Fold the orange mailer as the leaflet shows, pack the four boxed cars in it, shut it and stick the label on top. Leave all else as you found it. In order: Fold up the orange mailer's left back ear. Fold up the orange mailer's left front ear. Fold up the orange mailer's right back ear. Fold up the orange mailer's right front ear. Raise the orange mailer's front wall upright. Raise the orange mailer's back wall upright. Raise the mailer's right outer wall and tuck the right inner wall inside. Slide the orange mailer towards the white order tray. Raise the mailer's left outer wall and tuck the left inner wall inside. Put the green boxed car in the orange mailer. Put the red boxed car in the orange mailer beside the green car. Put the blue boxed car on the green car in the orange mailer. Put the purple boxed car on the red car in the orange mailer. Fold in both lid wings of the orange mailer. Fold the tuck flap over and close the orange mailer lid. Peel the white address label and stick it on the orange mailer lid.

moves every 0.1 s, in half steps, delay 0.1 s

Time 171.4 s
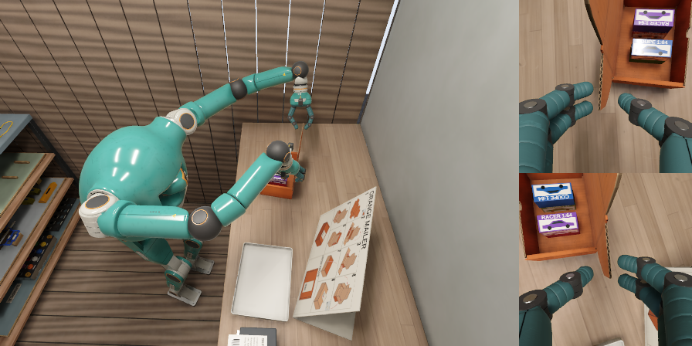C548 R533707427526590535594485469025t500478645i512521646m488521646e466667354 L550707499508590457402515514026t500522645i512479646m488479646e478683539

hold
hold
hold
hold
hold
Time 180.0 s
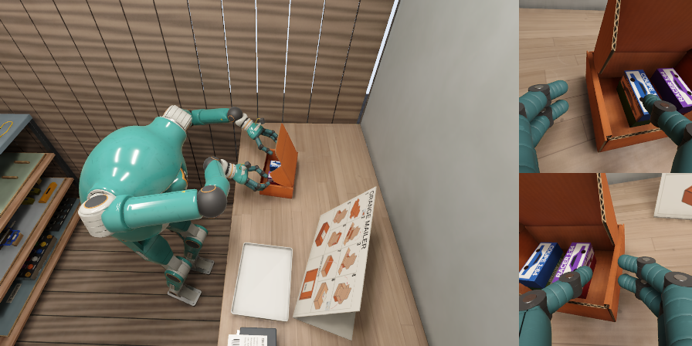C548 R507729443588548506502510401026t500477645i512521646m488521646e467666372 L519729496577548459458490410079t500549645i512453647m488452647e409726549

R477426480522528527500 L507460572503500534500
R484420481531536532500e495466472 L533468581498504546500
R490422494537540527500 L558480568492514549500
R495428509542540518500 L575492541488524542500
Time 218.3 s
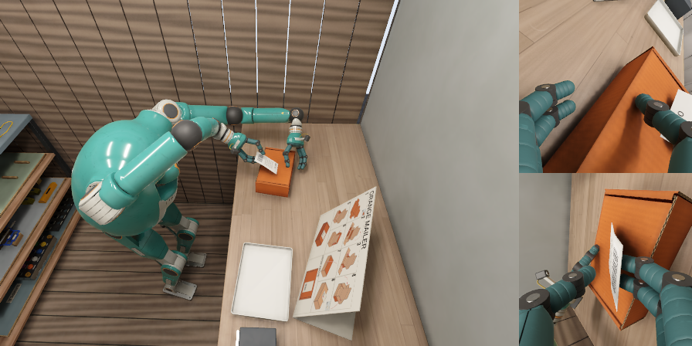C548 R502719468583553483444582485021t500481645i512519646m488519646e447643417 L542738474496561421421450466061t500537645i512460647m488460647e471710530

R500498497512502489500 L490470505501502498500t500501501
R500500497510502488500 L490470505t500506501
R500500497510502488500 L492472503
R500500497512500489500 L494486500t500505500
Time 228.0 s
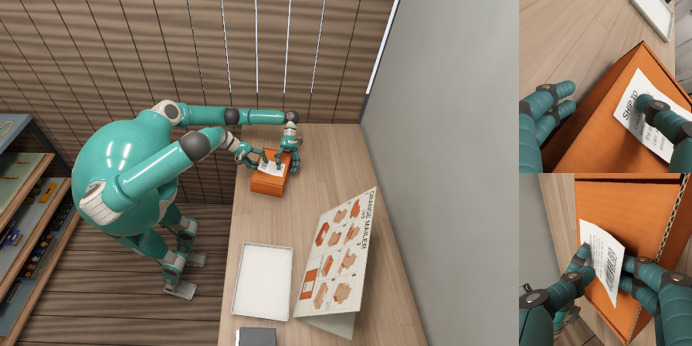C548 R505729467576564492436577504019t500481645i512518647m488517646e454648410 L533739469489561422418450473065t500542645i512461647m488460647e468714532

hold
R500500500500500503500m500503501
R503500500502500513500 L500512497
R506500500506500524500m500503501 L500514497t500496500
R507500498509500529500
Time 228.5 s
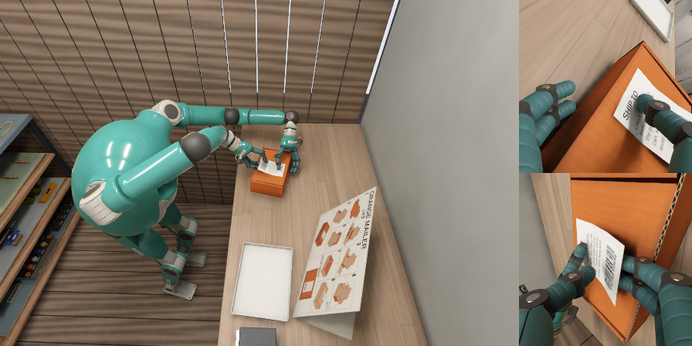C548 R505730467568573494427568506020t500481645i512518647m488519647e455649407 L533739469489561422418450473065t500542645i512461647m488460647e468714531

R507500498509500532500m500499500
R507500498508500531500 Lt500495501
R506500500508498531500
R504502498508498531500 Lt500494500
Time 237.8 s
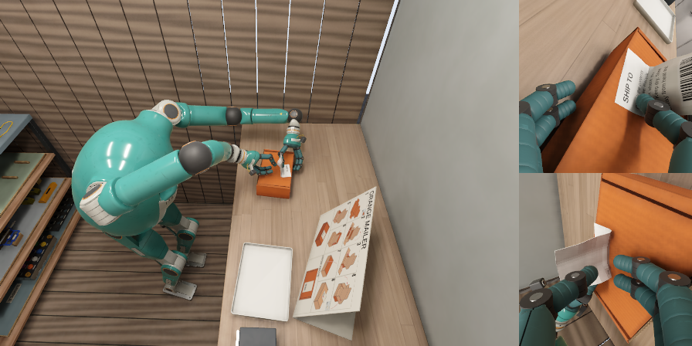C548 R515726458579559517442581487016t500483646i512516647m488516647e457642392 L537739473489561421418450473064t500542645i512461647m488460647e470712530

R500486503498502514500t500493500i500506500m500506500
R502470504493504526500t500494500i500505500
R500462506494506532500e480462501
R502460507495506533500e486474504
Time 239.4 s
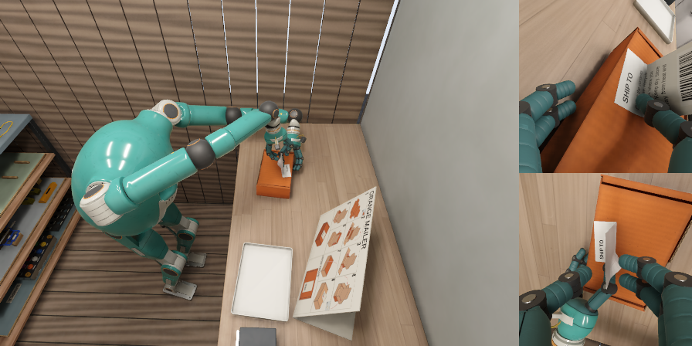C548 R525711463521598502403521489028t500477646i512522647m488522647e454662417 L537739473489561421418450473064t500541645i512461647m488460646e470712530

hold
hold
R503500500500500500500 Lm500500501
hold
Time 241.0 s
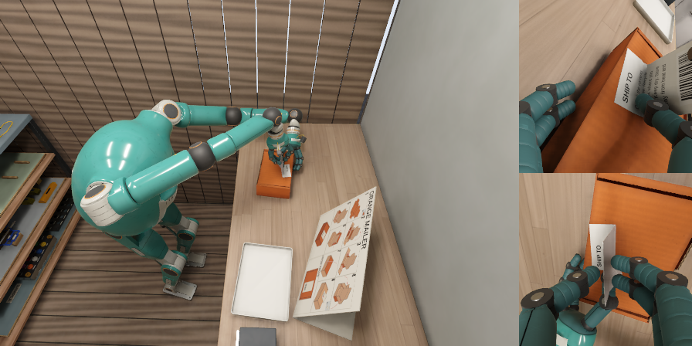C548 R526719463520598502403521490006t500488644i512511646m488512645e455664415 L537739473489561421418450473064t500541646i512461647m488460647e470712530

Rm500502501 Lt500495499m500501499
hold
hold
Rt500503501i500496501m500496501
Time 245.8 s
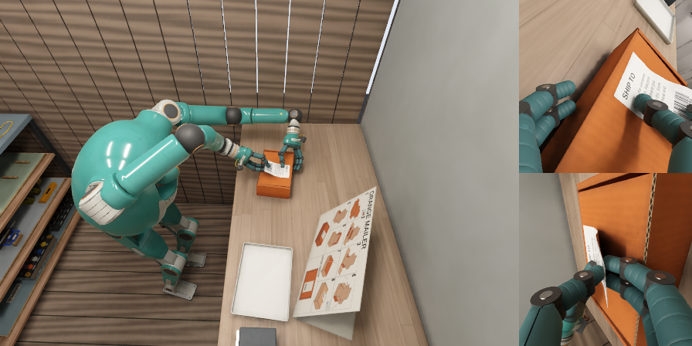C548 R509731463586550489450586506000t500491646i512505647m488505647e449647418 L537739473489561421418450473063t500540646i512461647m488460646e470712530

R503498500t500499500i500501500m500501500 Lt500498500
R506494500t500498500i500502500m500502500
R506494500t500496500i500504500m500503500
R506494500t500495500i500505500m500504500
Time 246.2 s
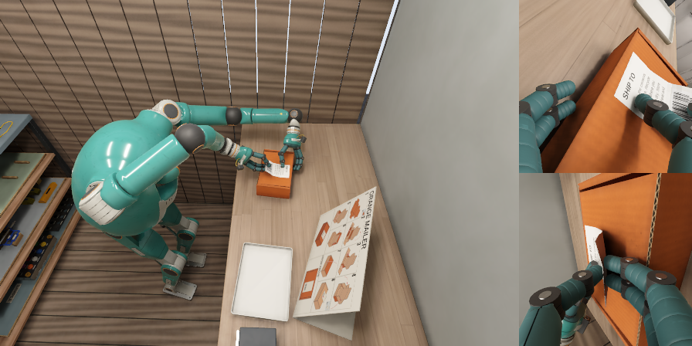C548 R510730463586550489450587506001t500489646i512506647m488508647e449647418 L537739473489561421418450473063t500541646i512461647m488460646e470712530

R504494501t500491500i500513500m500511500
R503494500i500514500m500512499
R503496500t500496499i500513499m500511498 Lt500498500
R503498500i500510500m500505499
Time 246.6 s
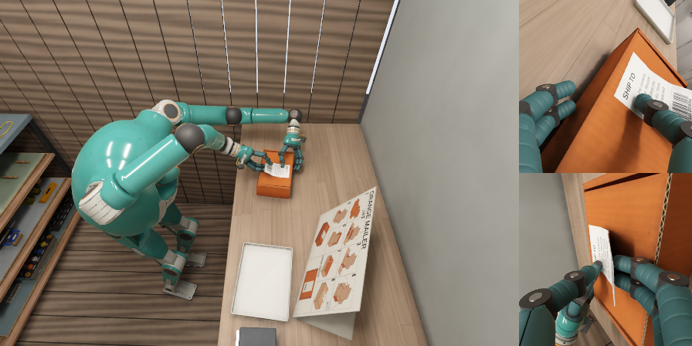C548 R511728463586550489450587506020t500481646i512517646m488519646e449646417 L537739473489561421418450473063t500541646i512461647m488460646e470712530

Rm500501500
Rm500499501
Rm500498500
R497504500500500503500m500498500
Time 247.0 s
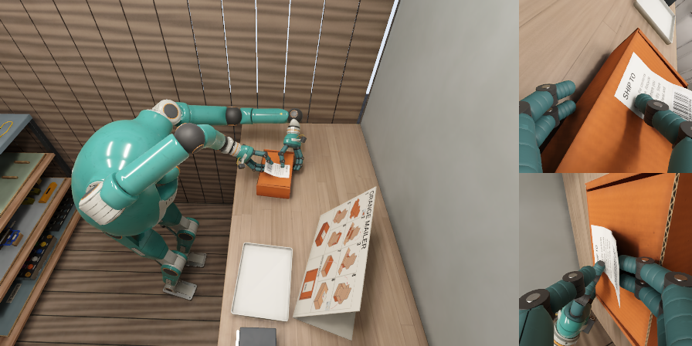C548 R511728463586550489450587506021t500481645i512519645m488520647e449646417 L537739473489561421418450473064t500541646i512461647m488460646e470712530

R500504500501500514500i500505502m500498500
R503504500502500525500m500498500 Lt500498500
R503502500504500530500m500498500
R504500501505500531500i500503501m500498500
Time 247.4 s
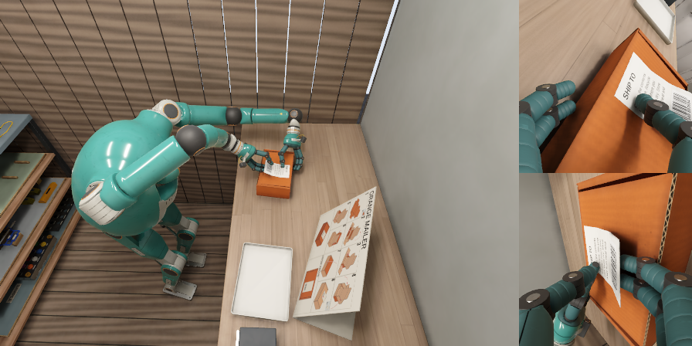C548 R511729463577563490437578508021t500481645i512521647m488518647e451645412 L537739473489561421418450473064t500541646i512461647m488460646e470712530

R504500501504498532500i500501501
R506500500504498532500i500499501
R506500500505500531500i500496500
R506502500504500530500i500496499
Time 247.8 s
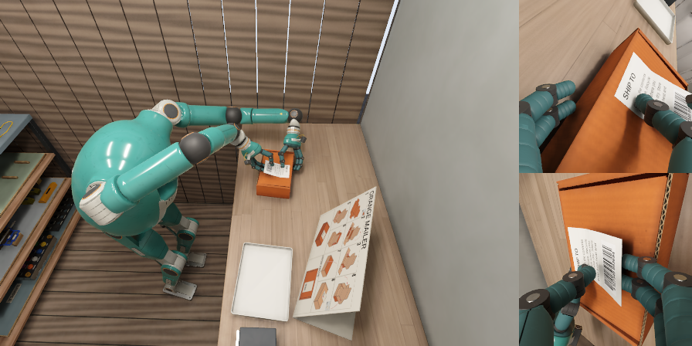C548 R511729463559580493420559510021t500481645i512522648m488517647e456647404 L537739473489561421418450473064t500541646i512461647m488460646e470712530

R507502498502500531500m500501500
R507504498502500531500i500498499
R507504498502500531500
R504504498502500528500
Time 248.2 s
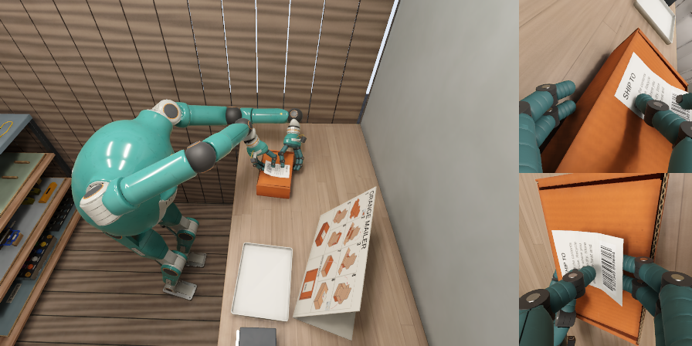C548 R512730463538592495408538511020t500481645i512519647m488518647e459653402 L537739473489561421418450473064t500541646i512461647m488460646e470712530

R501504498501500517500
Lt500498499
Rm500501499
hold
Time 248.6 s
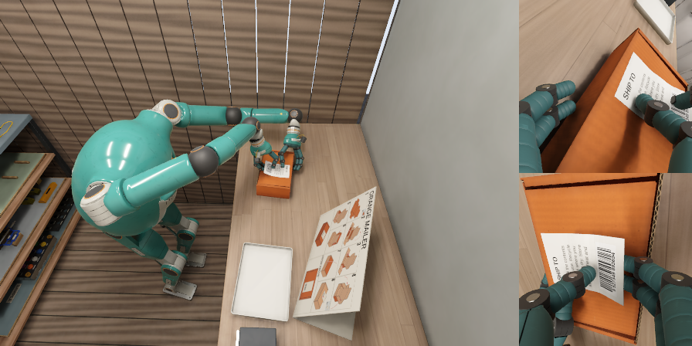C548 R512731463530595495406531511020t500481645i512519647m488518647e460656402 L537739473489561421418450473064t500541645i512461647m488460646e470712530

hold
Rm500501500 Lt500498500
R500500500502500501500
R499500502502500507500m500501501 Lt500498501
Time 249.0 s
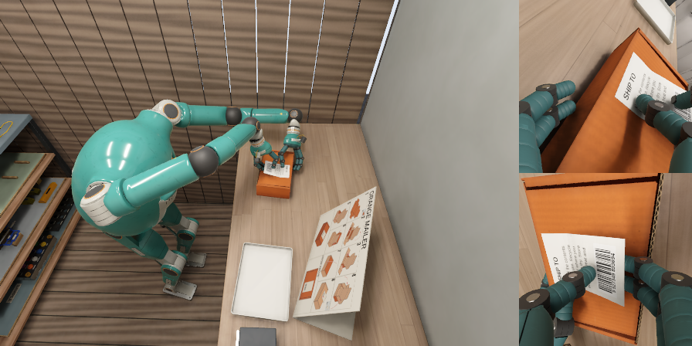C548 R512731463530595496405530511020t500481645i512519647m488518646e460656401 L537739473489561421418450473064t500541645i512461647m488460646e470712530

R497502503501500511500m500500501
R497504503502500513500
R497502503502500513500
R499502502501500508500
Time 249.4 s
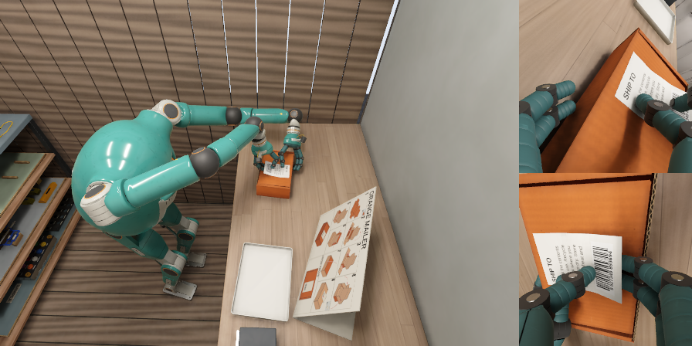C548 R511731463522598497403522512020t500481645i512518647m488518647e460659402 L537739473489561421418450473064t500541646i512461647m488460646e470712530

hold
hold
R500500500
hold
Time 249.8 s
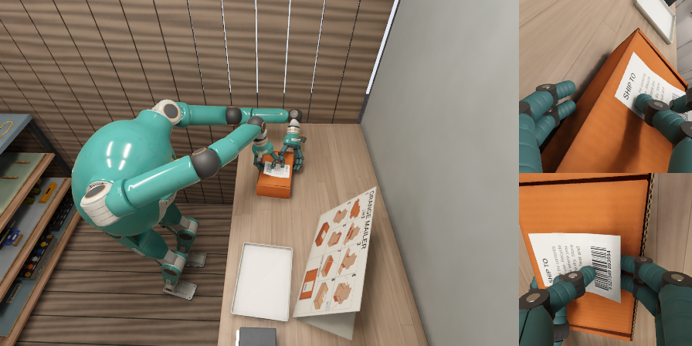C548 R511731464520598497403520512020t500481645i512518647m488518647e460660403 L537739473489561421418450473064t500541646i512461647m488460646e470712530

R494498500
R489498501
R487500502
R487500502
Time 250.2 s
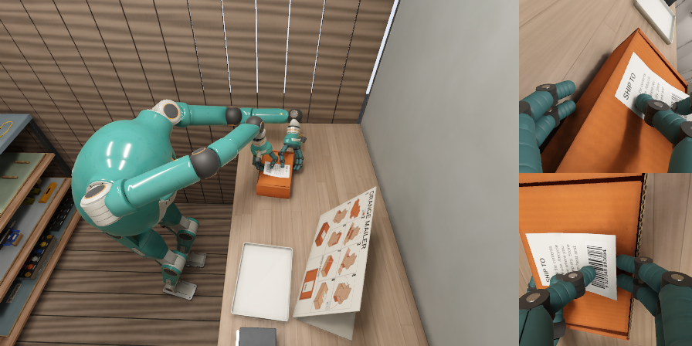C548 R509731464520598497403521512020t500481645i512518647m488518647e460658402 L537739473489561421418450473064t500541646i512461647m488460646e470712530

R492498501
hold
Lt500497500
hold
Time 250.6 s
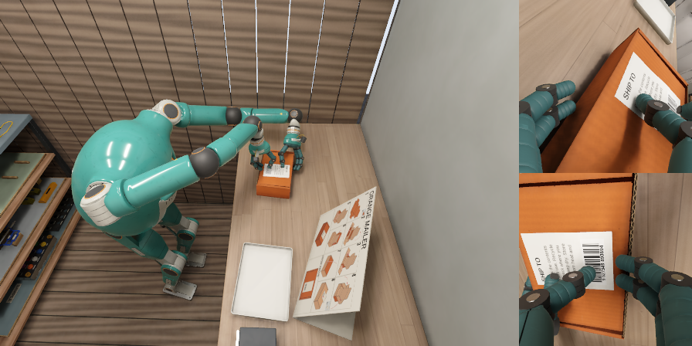C548 R508731464520598497403521512020t500481645i512518647m488518647e460658402 L537739473489561421418450473064t500541646i512461647m488460646e470712530

R503500500500500497500t500503500i500497500m500497500
R513494488499500486500t500505499i500496499m500496499
R525488477498500475500t500502500i500497500m500497500
R533492473496498470500t500506498i500495498m500495498
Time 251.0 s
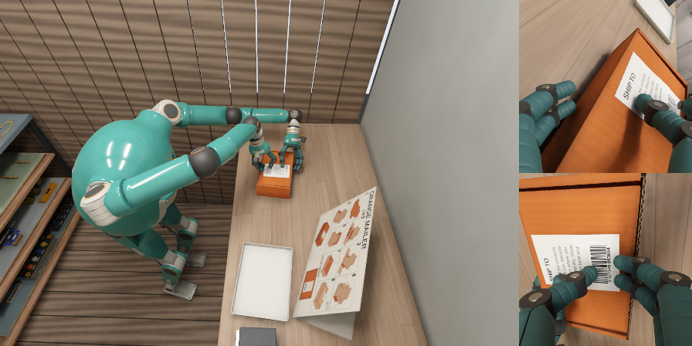C548 R511730461530595496405531511014t500484645i512515646m488515646e460654399 L537739473489561421418450473064t500541646i512461647m488460646e470712530

R538498474495498472500t500499500i500501500m500501500
R533506481497500479500t500499501i500500501m500501501e496484499
R525512487499500486500e499496502
R512516495e503508500
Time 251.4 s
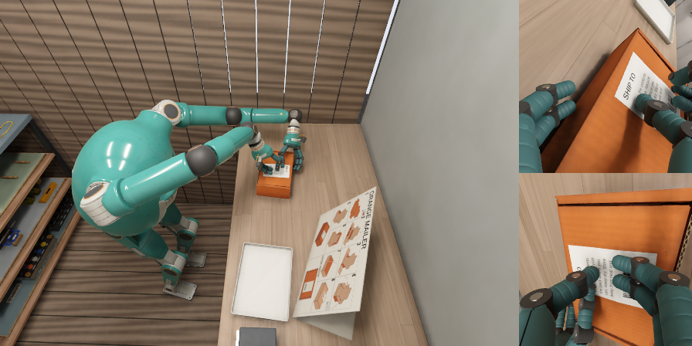C548 R518730456546588494412547510014t500484646i512515647m488516647e459651398 L537739473489561421418450473063t500541646i512461647m488460646e470712529

R504514498e502506504
R500514500e500504503
Ri500502500e500502500
hold
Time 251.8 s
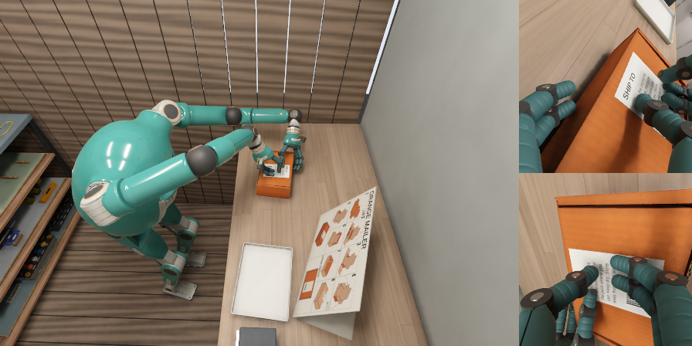C548 R519732456546588495412547510012t500484646i512513646m488513646e460652398 L537739473489561421418450473063t500541646i512461647m488460646e470712530

Ri500503501 Lt500498499
Ri500503501m500503501
R500506500
R500508500i500504502m500504501
Lt500498500
Ri500505502
R500496500m500505501 Lt500499501
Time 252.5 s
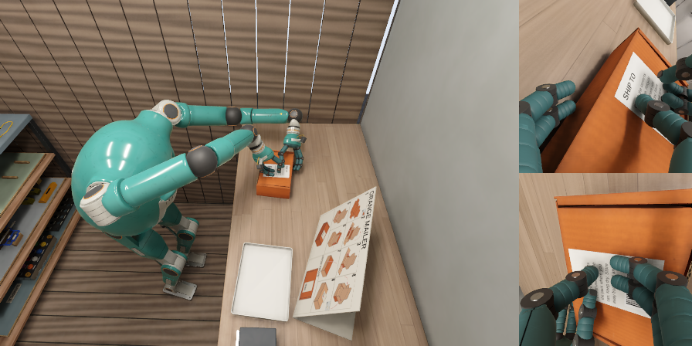C548 R519732456546588494412547510012t500484646i512513646m488513646e460652398 L537739473489561421418450473064t500541645i512461647m488460646e470712530

R494486500i500506502
R470488504 Lt500498501
R448496508i500499500m500499500
R461504509i500498499
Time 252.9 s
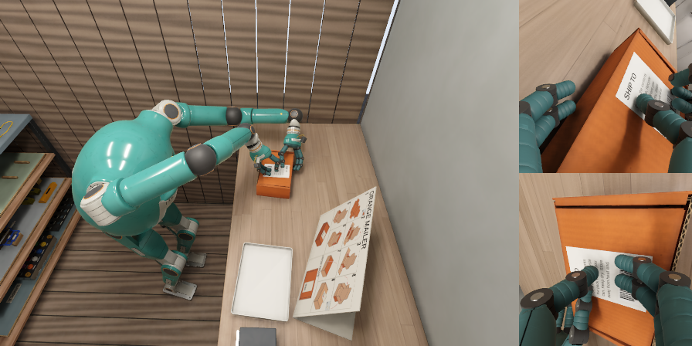C548 R512730457546588494412547510016t500484646i512518648m488517647e458648397 L537739473489561421418450473064t500541646i512461647m488460646e470712530

R487510502i500497499m500498500
R500516500
R500516500
hold
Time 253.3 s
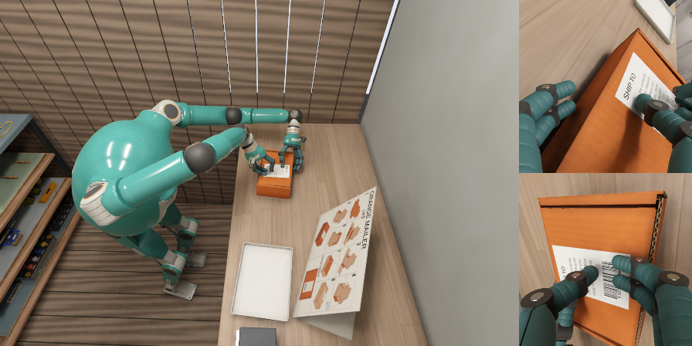C548 R511732458546588494412547510012t500484646i512513646m488514646e458648398 L537739473489561421418450473064t500541646i512461647m488460646e470712530

hold
R503496500i500503501
R503486503m500503501
R504486520
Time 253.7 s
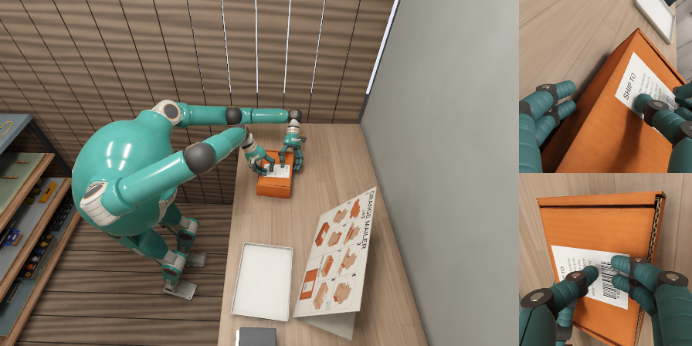C548 R511731458546589494412546510014t500484646i512515646m488515647e458648398 L537739473489561421418450473064t500541646i512461647m488460646e470712530

R504494538m500501500 Lt500498499
R504500548i500499500
R505502544m500499500
R503506527
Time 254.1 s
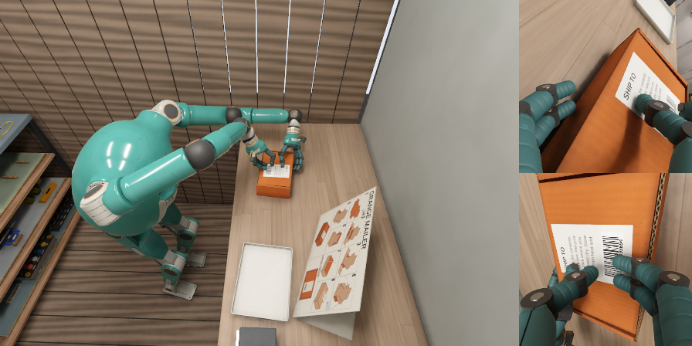C548 R512730467546589494412546510014t500484646i512515647m488515647e457652406 L537739473489561421418450473064t500541645i512461647m488460646e470712530

R502510510
R502514501
R500514500i500501500
R500510500m500501500 Lt500497501
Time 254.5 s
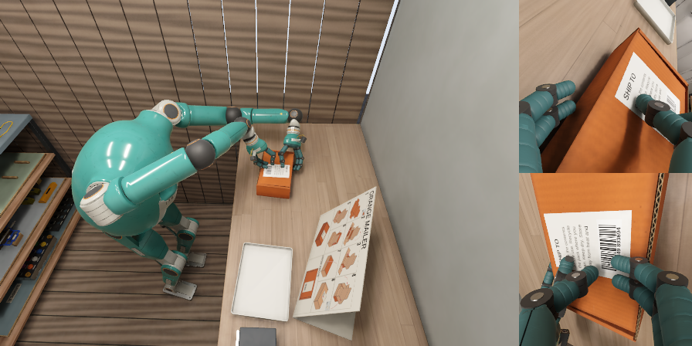C548 R512732468546588494412547510012t500484646i512513646m488513646e457654407 L537739473489561421418450473064t500541645i512461647m488460646e470712530

hold
Rm500503501 Lt500498501
Ri500504502
Rm500504502
Ri500505502m500505502 Lt500498500
Ri500506503 L500500500
Rm500505502 L502480501
Ri500506503m500506502 L502454504
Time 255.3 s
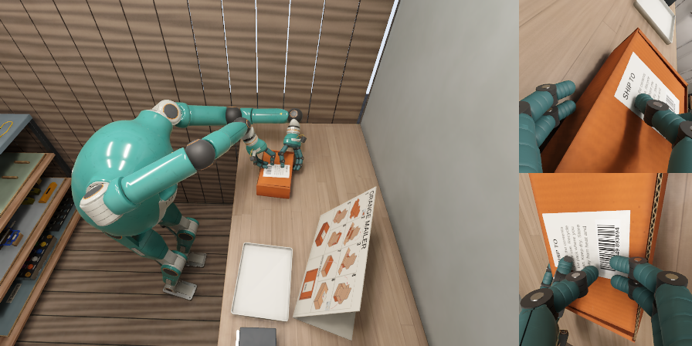C548 R512732468546588494412547510012t500484646i512513646m488513646e457654407 L537739473489561421418450473063t500540646i512461647m488460646e470711530

Ri500507503 L502436510t500501500
R501506498m500506502 L500438521
R501498498i500507502m500506502 L494450550
R506488500i500507502 L490460576
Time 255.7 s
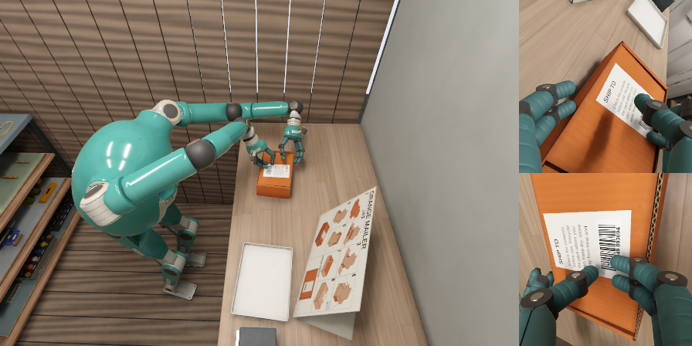C548 R512732468546588494412547510013t500484646i512514647m488515647e457654407 L537726477489561422418450472063t500540646i512461647m488460646e471705534

R530488496 L485466588
R551492493i500501500m500499500 L485470582
R538506496500502500500i500496499m500497499 L492484549
R515512497m500496499 L497494516
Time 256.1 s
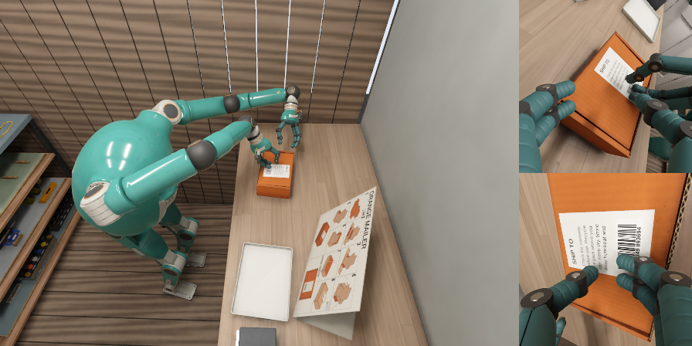C548 R519730467546589494412546510018t500484646i512519648m488518648e457657408 L534719494490561422418450472063t500540646i512461647m488460646e468700541

R501514498
R498514499
R500512500 L501502498
R503508500i500501500m500501500
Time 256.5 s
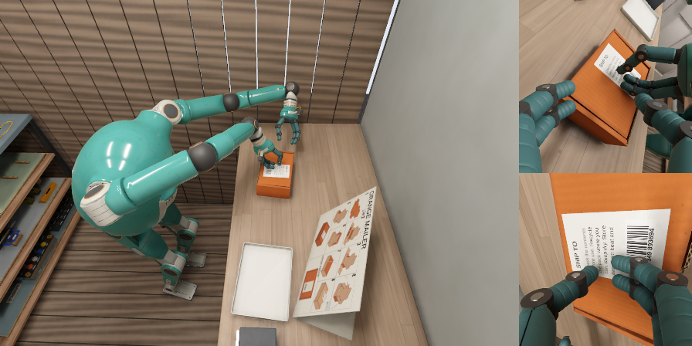C548 R519732467546588494412547510012t500484646i512513646m488513646e457658408 L533718495489561422418450472063t500540646i512461647m488460646e467700541

R503498500i500502501
R508486499i500503501m500503501
R535486496m500502501
R557494491i500501500
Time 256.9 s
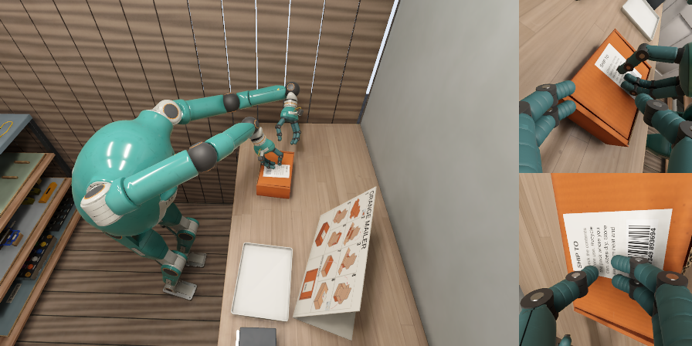C548 R521730467546588494412547510014t500484646i512515647m488515647e457659409 L534718495489561422418450472063t500540646i512461647m488460646e468700540

R543506492
R515512497
R502514501
R499514502
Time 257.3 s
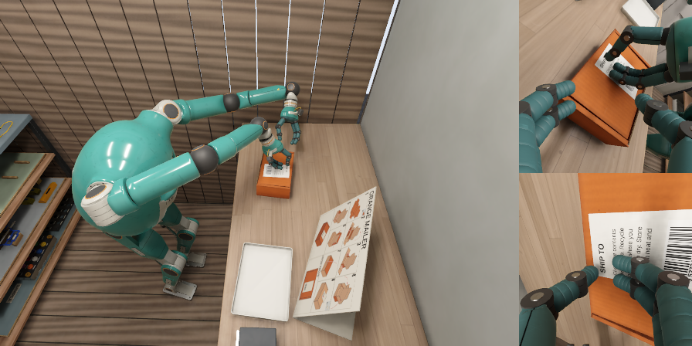C548 R528731466546589494412546510014t500484646i512515646m488515647e457664411 L534718495489561422418450472063t500540646i512461647m488460646e468700540

hold
hold
R503498500
R506488500i500503502m500503501
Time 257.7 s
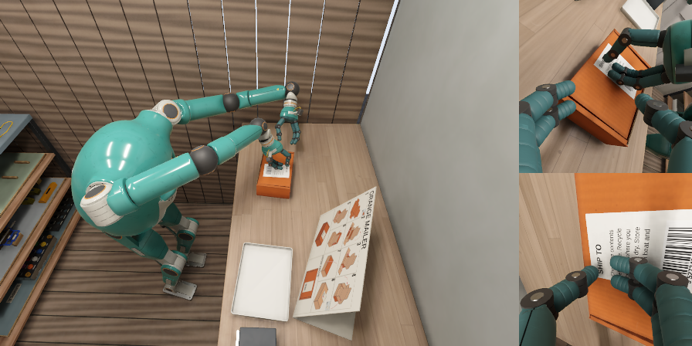C548 R528731466546589494412546510012t500484646i512514646m488514646e457664411 L534719495489561422418450472063t500540646i512461647m488460646e468700540

R524486497m500503501
R541492496i500501500m500501500
R541504496
R524510497i500499500m500499500
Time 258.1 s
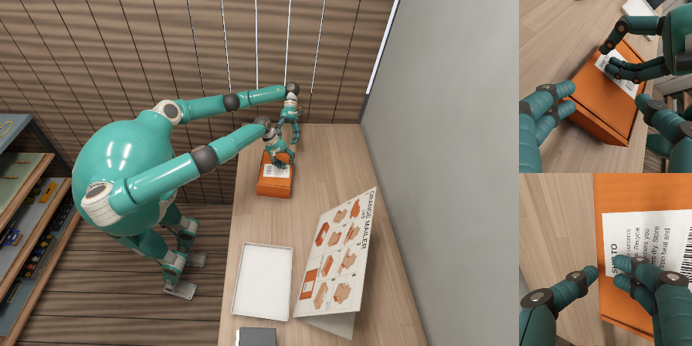C548 R534729466546589494412546510014t500484646i512516647m488516647e455671417 L534718495489561422418450472063t500540646i512461647m488460646e468700540

R507512498
R501512498
R501514498i500501500
R501514498
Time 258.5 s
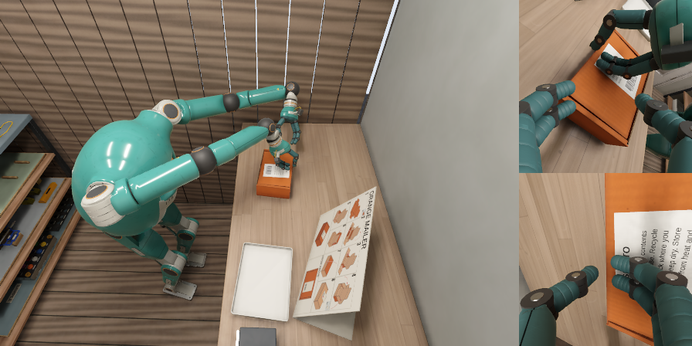C548 R536731466546589495412547510012t500484646i512513646m488513646e454673418 L534718495489561422418450472063t500540646i512461647m488460646e468700540

R503508500i500504501m500503501
R504494498
R502486491i500505502m500505502
R498488475m500503501
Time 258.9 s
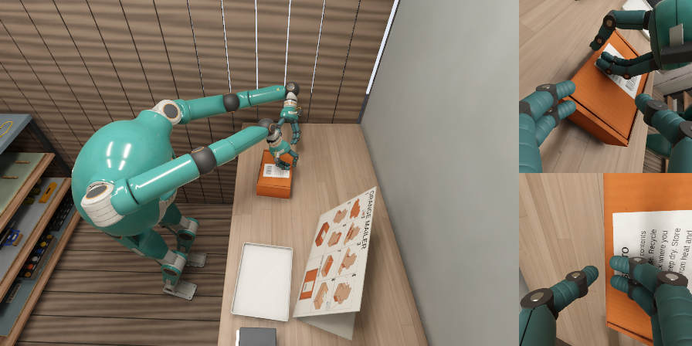C548 R536731465546589494412546510013t500484646i512515646m488514646e455671416 L534719495489561422418450472063t500540646i512461647m488460646e468700540

R496494459i500500501m500501500
R495498454i500499500m500499500
R496502462
R497506479
